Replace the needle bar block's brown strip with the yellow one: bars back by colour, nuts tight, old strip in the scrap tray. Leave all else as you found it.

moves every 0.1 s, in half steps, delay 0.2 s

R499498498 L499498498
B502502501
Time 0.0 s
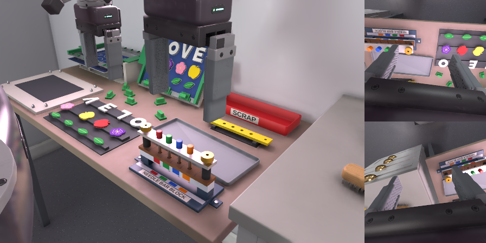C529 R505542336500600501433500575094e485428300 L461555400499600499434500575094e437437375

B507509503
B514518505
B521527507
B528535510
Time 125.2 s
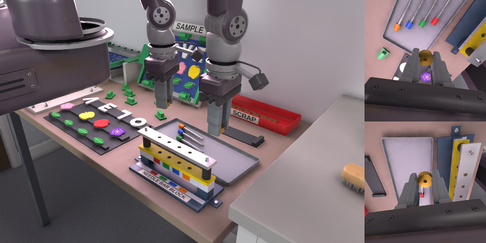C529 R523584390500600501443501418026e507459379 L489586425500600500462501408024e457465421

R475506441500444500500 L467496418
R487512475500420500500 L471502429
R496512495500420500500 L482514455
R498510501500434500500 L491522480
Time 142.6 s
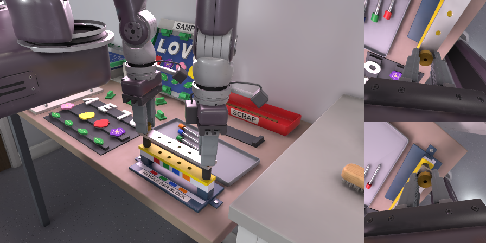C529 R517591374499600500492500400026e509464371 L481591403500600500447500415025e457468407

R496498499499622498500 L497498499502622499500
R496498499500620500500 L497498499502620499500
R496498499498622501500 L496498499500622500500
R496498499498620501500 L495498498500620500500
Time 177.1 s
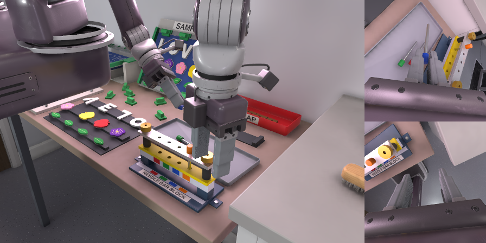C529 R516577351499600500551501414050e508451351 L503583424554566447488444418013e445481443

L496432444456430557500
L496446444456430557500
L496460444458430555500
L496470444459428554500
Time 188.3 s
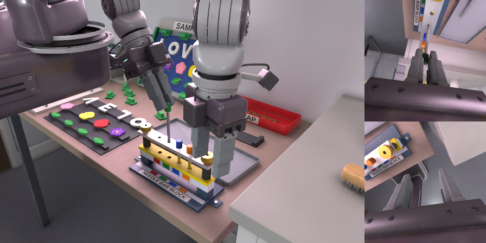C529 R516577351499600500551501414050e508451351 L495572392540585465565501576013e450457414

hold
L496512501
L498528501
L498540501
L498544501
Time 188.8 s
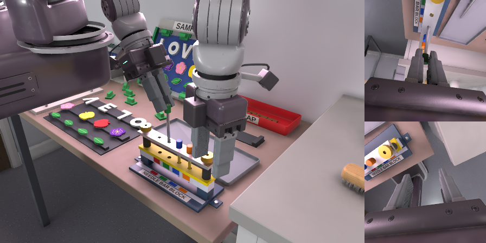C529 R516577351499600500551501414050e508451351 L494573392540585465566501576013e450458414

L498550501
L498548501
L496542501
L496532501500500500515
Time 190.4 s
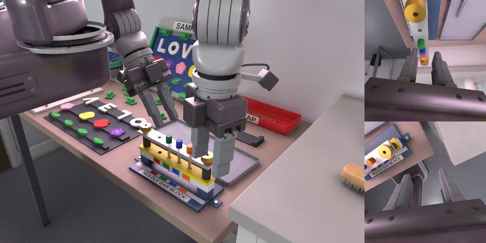C529 R516577351499600500551501414050e508451351 L495580395542582461586477546028e452466419

L507498533539584446500
L507502533542584443500
L505510534544582443500
L505518534543578441500
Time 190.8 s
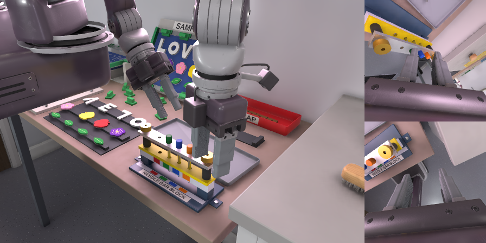C529 R516577351499600500551501414050e508451351 L498580403547576455576439478028e449470427

L507526533544578438500
L507538533546576438500
L505548534547574435500
L505552534549570432500
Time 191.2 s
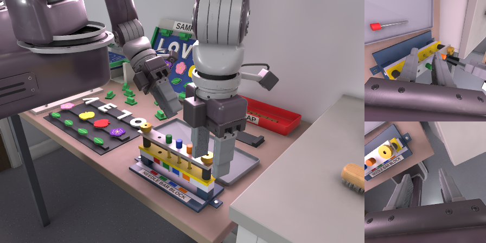C529 R516577351499600500551501414050e508451351 L499585409551570449524432431028e448477432

L505554534550568432500
L505556534549564432500
L505558532545560436500
L502556523535542454500
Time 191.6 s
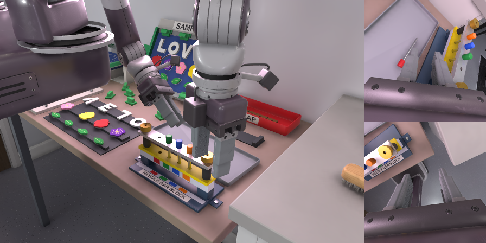C529 R516577351499600500551501414050e508451351 L501596416555562444455466417028e446494439

L499548511521520474500
L499528503509506489500
L498508501
hold
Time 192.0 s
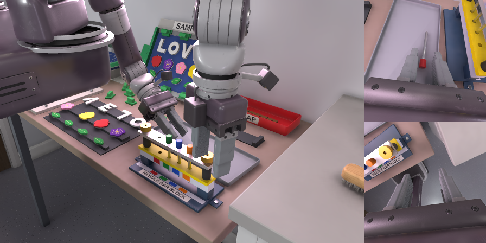C529 R516577351499600500551501414050e508451351 L502608420557557441429499430028e444510444

hold
L498508501
L498516501500500500497
L496520501
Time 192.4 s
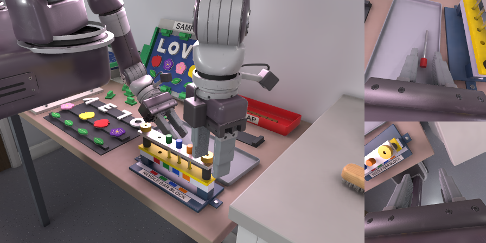C529 R516577351499600500551501414050e508451351 L502608420558557442429500430028e444511443

L496520501
hold
L497502499
hold
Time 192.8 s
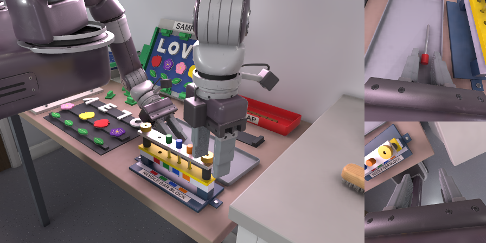C529 R516577351499600500551501414050e508451351 L502613420558557442429500430025e444516444

hold
hold
hold
L498500501500500500484
hold
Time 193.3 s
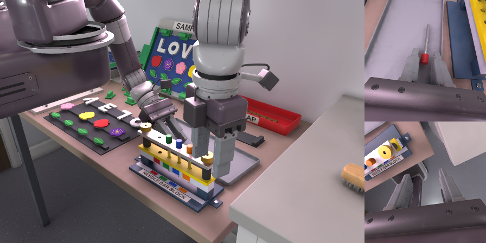C529 R516577351499600500551501414050e508451351 L502613420558557442429500430025e444516444

hold
hold
L496498501500500500496
L496496501500500500504
L497488499
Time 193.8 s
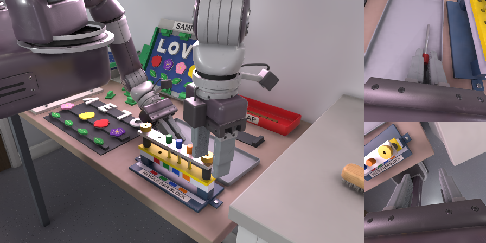C529 R516577351499600500551501414050e508451351 L502613420558557442429500430013e444516444

L499476498
L497452497494492508500
L492420490481478526500
L490402482468462543500
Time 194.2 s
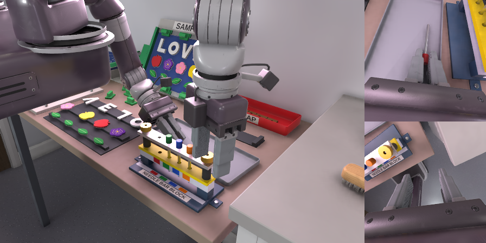C529 R516577351499600500551501414050e508451351 L502611420558557442429500430013e444514444

L485402475456446557500
L484404472450436564500
L483406470449432566500
L483410470449430566500
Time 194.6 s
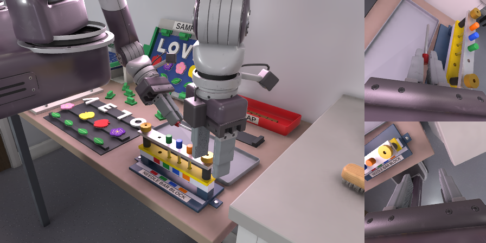C529 R516577351499600500551501414050e508451351 L500592417556562446456467417013e444492440

L483410470450426564500
L483424470451424561500
L483446470451424561500
L483466470453422561500
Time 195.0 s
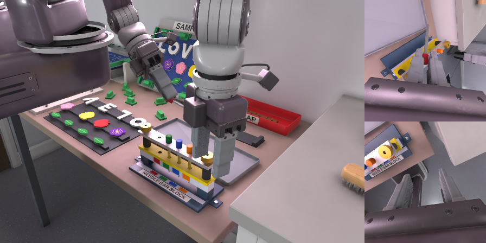C529 R516577351499600500551501414050e508451351 L497573411552570451525432431013e442468433

L484478472457418559500
L482486472458416557500
L482492472459416552500
L482496472461414552500
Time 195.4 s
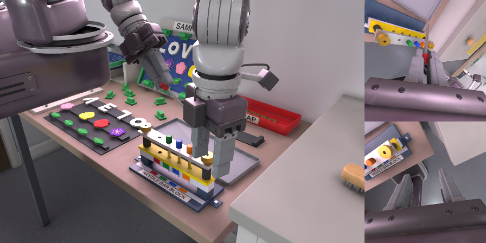C529 R516577351499600500551501414050e508451351 L493564404547578457585447496013e442454425

L482502472463412551500
L486514477468426541500
L490526484478448527500
L493526492486470515500
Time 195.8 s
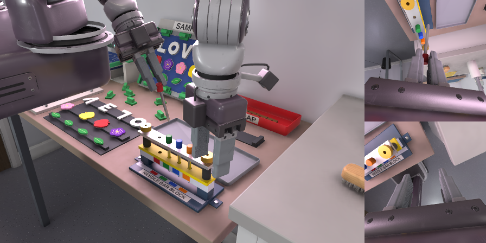C529 R516577351499600500551501414050e508451351 L490564399542583463582483555013e443450420

L495512498496488506500
hold
L498498501500500500500
L498498501
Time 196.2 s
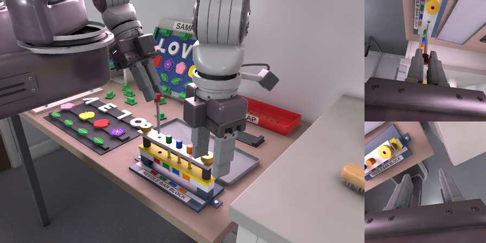C529 R516577351499600500551501414050e508451351 L489569397540585465566500575013e446453418

hold
L498500501
L497506499502500499500
L499508498
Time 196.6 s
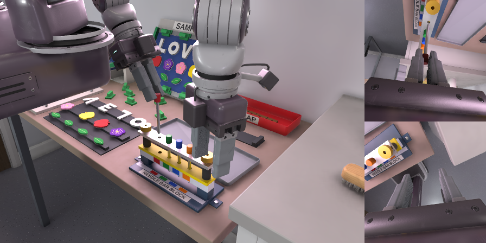C529 R516577351499600500551501414050e508451351 L489569397540585465566500575013e446453418

L499510498
L498510501
L496510501
L496508501
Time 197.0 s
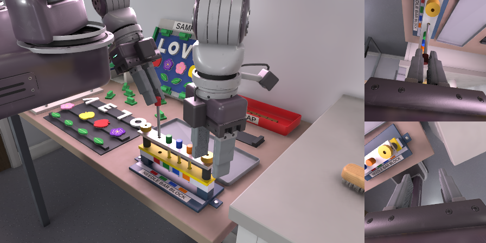C529 R516577351499600500551501414050e508451351 L489571396540585466566499575013e447455417

hold
L498500501
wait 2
L498518501
L498540501
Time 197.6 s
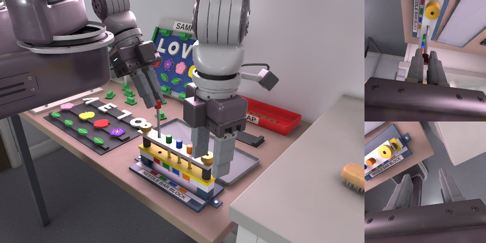C529 R516577351499600500551501414050e508451351 L489572396540585466566499576013e448456417

L498556501
L498562501
L498556501
L496546501500500500515
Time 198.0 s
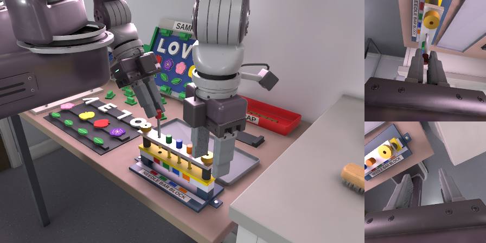C529 R516577351499600500551501414050e508451351 L489582396540585465566500575013e453467417

L496526501
L496508501
hold
hold
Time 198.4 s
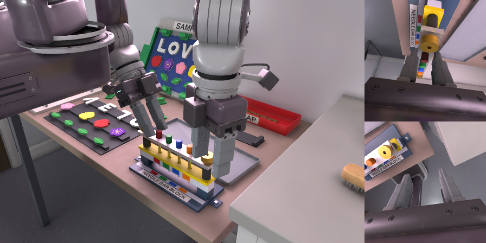C529 R516577351499600500551501414050e508451351 L489590397540585465566500575028e455473417

hold
L500478500
L497456503500500500506
L482436521
L464426542500500500517
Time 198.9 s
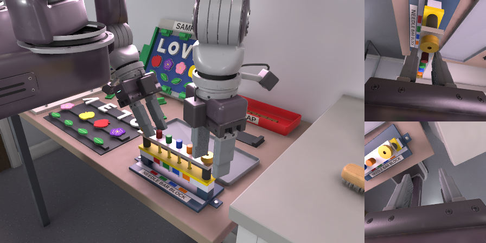C529 R516577351499600500551501414050e508451351 L489589397540585465566500575028e455471417

L449438566
L439458580500500500522
L447476567
L464486544
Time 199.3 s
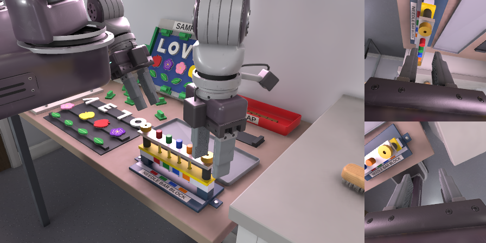C529 R516577351499600500551501414050e508451351 L481574407540585466566500576050e445456428

L482492521
hold
hold
hold
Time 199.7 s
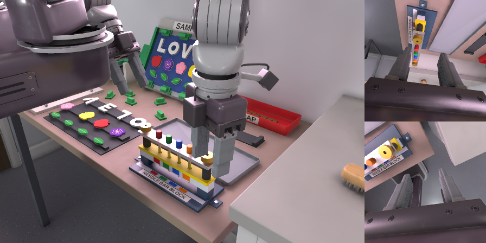C529 R516577351499600500551501414050e508451351 L474571415540585465566500575050e442453433

hold
hold
L497500503
hold
hold
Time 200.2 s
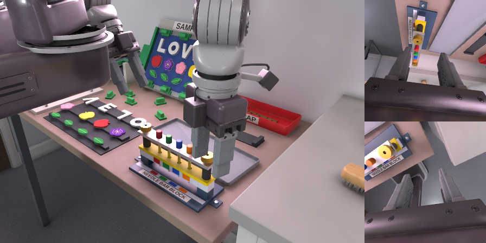C529 R516577351499600500551501414050e508451351 L474571415540585466566500575050e442453433

hold
hold
hold
hold
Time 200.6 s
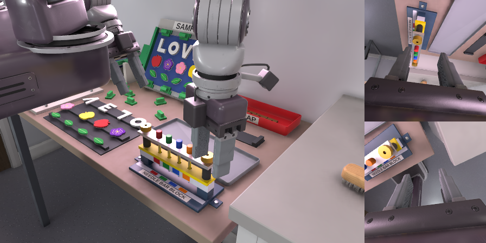C529 R516577351499600500551501414050e508451351 L474571416540585466566500575050e442454433

hold
hold
hold
hold
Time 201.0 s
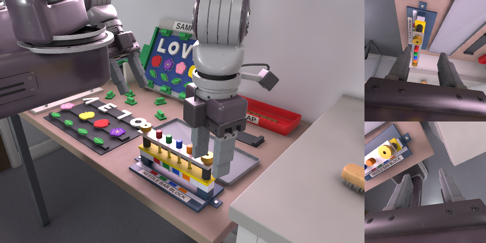C529 R516577351499600500551501414050e508451351 L474571416540585466566500575050e442454433

done
